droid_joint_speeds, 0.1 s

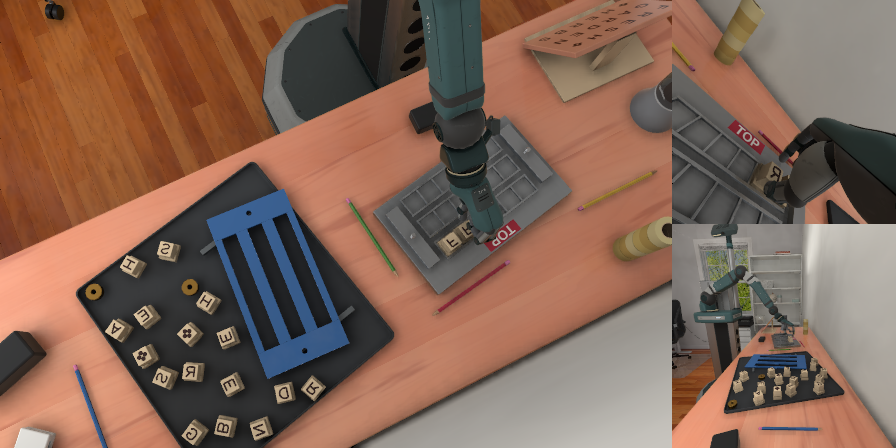R joints -86 53 94 -8 -10, 96 645 818, 11 7 -99, -7 100 6, 19, tips 15 23 124, 15 71 126, 7 44 74. Torso joints 637. Base. Camera 425 767 1849, -10 -22 -97, -90 44 0

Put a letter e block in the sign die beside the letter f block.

[0.08, -0.30, -0.03, 0.34, -0.09, 0.80, 0.000, 0.000, 0.000, 0.000, 0.000, 0.000, 0.000, 0.000, 0.000, 0.000, 0.000, 0.000, 0.00]
